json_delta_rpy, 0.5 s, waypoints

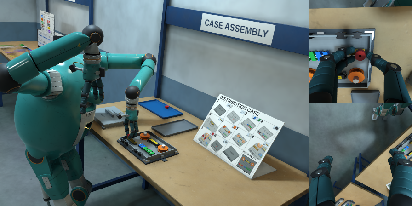R 298 -400 382, 1 0 -100, 0 100 0, 126, tips 0 -75 146, 12 74 147, -12 74 147. L 334 67 48, 1 0 -100, -70 71 0, 25, tips 0 22 146, 12 -20 147, -12 -19 146. Base. Camera 678 -1378 780, -15 93 -34, 98 19 9

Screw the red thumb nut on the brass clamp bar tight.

{"right": {"position": {"x": 0.3, "y": 0.3, "z": -0.1}, "index": {"index_x": 0.0, "index_y": -0.1, "index_z": 0.0}, "middle": {"middle_x": 0.0, "middle_y": -0.1, "middle_z": 0.0}}, "left": {"position": {"x": -0.5, "y": -1.2, "z": -0.4}, "rotation": {"roll": 0.0, "pitch": 0.1, "yaw": 61.9}, "grip": 0.21, "thumb": {"thumb_x": 0.0, "thumb_y": 0.4, "thumb_z": -1.0}, "index": {"index_x": 0.0, "index_y": -0.8, "index_z": 0.0}, "middle": {"middle_x": 0.0, "middle_y": -0.5, "middle_z": -0.1}}, "base": {"forward": 0.2, "left": -0.1, "turn_left": 0.0}}
